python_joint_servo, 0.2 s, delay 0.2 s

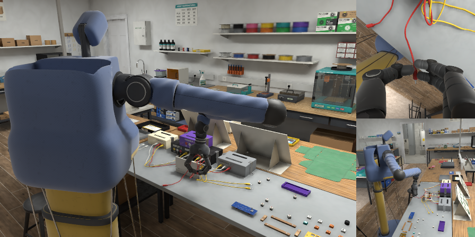R joints -5 83 -18 139 -84 -13 -141, 315 -459 133, -17 6 -98, 16 -98 -9, 2, tips 0 -15 158, 15 6 160, -15 14 161. Torso joints 905. Base. Camera -1071 -642 890, 93 19 -30, 20 -98 -1
arm.servo_j([-0.091, 1.446, -0.308, 2.418, -1.464, -0.220, -2.464])
arm.gripper.move(0.002)
arm.move_thumb(0.000, -0.015, 0.158)
arm.move_index(0.015, 0.006, 0.160)
arm.move_middle(-0.015, 0.014, 0.161)
torso.move(0.905)
base.move(0.000, 0.000, 0.000)

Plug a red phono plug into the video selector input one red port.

arm.servo_j([0.084, 1.472, -0.445, 2.418, -1.473, -0.158, -2.407])
arm.gripper.move(0.000)
arm.move_thumb(0.000, -0.012, 0.157)
arm.move_index(0.015, 0.004, 0.159)
arm.move_middle(-0.015, 0.011, 0.160)
